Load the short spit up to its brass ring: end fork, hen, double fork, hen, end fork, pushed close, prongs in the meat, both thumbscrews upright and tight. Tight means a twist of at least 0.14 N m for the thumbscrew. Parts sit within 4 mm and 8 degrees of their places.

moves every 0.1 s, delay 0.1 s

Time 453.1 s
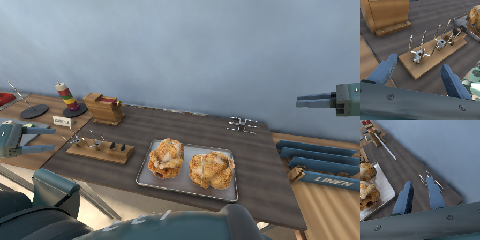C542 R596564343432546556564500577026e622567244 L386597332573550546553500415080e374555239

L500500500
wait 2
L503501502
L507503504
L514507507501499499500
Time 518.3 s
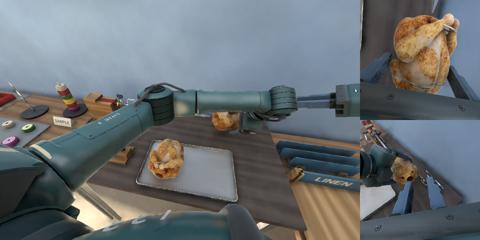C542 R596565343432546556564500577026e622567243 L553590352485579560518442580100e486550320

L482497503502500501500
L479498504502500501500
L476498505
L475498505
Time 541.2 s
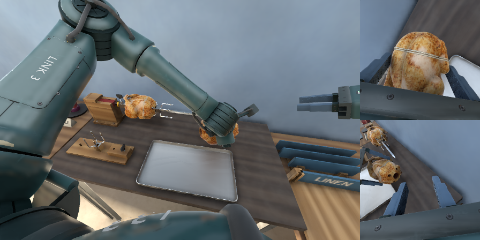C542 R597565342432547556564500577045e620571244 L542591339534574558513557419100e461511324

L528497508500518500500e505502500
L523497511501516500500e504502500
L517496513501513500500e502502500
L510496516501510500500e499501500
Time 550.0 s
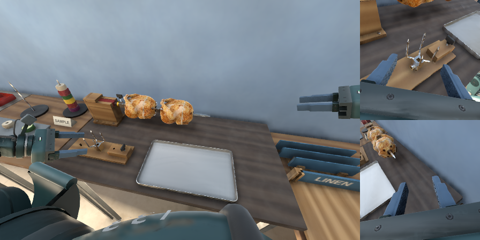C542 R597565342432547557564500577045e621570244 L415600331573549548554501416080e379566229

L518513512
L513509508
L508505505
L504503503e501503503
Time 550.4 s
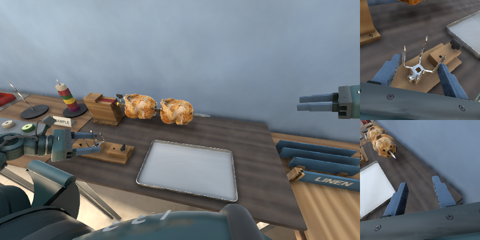C542 R597565342432547557564500577045e621570244 L422605336573549548554501416070e378567235

Le501503501
hold
hold
L500499500500500500477
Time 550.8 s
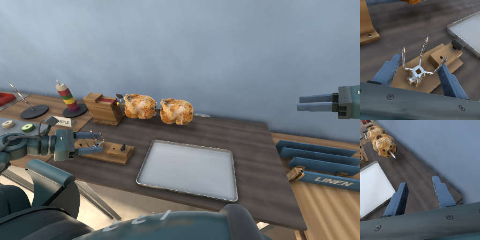C542 R597565342432547557564500577045e621571244 L422605336573549548554501416070e378568236

hold
hold
hold
hold
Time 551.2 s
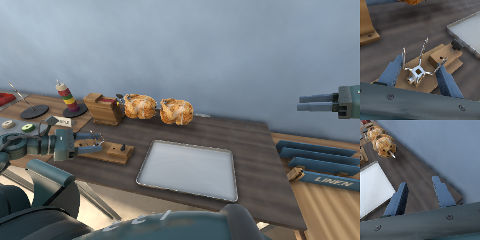C542 R597565342432547557564500577045e621570244 L422605336573549548554501416059e378568236

hold
L500495500
L500489500
L500478500
L501469500
L502465500499499499500e497490499
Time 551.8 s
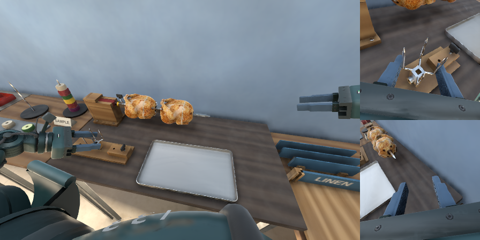C542 R597565342432547557564500577045e621570244 L422600336573549548555501416059e378566235

L505466500497498499500e497491500
L509473500494496498500
L514481501491494497500
L517489502488492495500
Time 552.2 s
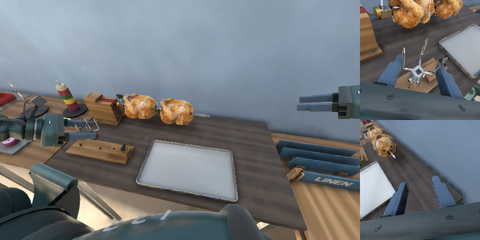C542 R597565342432547557564500577045e621571244 L424587336572551548557496418059e376561235

L519494502486491495500
L521496502486490495500
L521496501486490495500
L521496501485491495500e496488516
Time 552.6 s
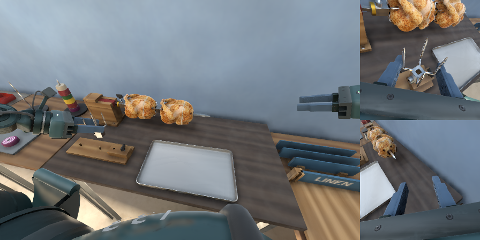C542 R597565342432547557564500577045e621571244 L432584337569555546566477429059e373554239

L521496501485491495500
R500500500 L521495502486490495500
L521496501486490495500
L521496501485490495500
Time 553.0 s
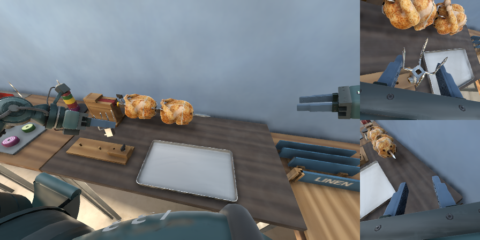C542 R597565342432547557564500577045e621571244 L441582337567560543573458445059e372548246

L520496502485490495500
L521495501485490495500
R499500500 L521495501486490495500
R496500499501499499500 L521496501485490495500
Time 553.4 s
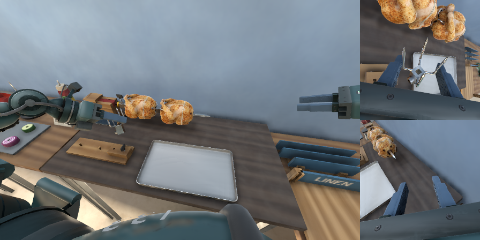C542 R597565342432547557564500577045e621571244 L450580338566564539575443467059e371543255

R491500499503499497500 L521496501485491495500
R482499498506497495500 L521496501485491495500
R474498496508496492500 L521495501486490495500
R466499495510495489500 L522495501485490495500
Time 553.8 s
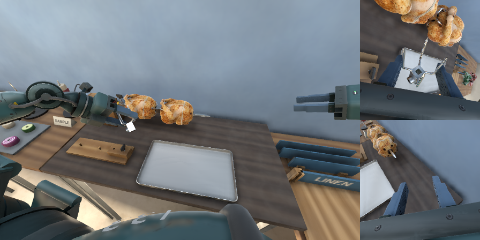C542 R593565341433547557562494578045e620572243 L459579338565568534574433491059e372541265

R461499495512494488500 L521495501485490495500
R458498495513493488500 L521495501485490495500
R458498494513494488500 L521495501486490495500
R458497494513494488500 L522495501486490495500
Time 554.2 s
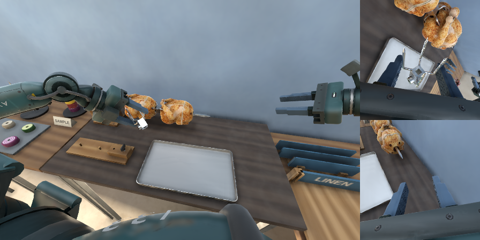C542 R577564340436548560552471580045e620574242 L468577338566570528569429517059e374540276

R459498494512493488500 L522495501486490495500
R459498495512493487500 L521495501485491495500
R459498495512494487500 L521495501485491495500
R458497495513494488500 L522495501485490495500
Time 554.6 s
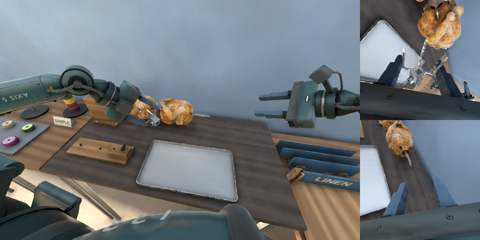C542 R559563337439549563537448577045e618576244 L478575339567571522559431541059e378539286

R459497494513494488500 L522495501486490495500
R459498494513493488500 L522494501486490495500
R458498495512493488500 L521494501486490495500
R458498495512494487500 L522495501486491495500e513494517
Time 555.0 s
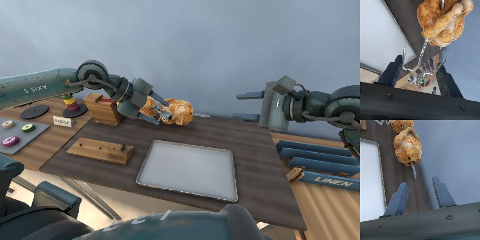C542 R541562335442547567518428567045e614577250 L487573339569570517547439563059e383538295

R459498494512494487500 L522495501485491495500
R463497495511494489500 L522494501485490495500
R467498496510495490500 L521494501486490495500
R477499497507497493500 L519495501488492495500
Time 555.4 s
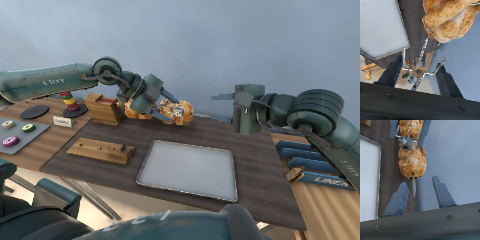C542 R523561333445546569498416554045e607577260 L497571340572568512533452581059e389537303

R486499497504498496500e492504507 L517496501489493496500
R494500499502499498500 L512497501492495497500
R497500500 L507498500495497498500
L503498500498498499500
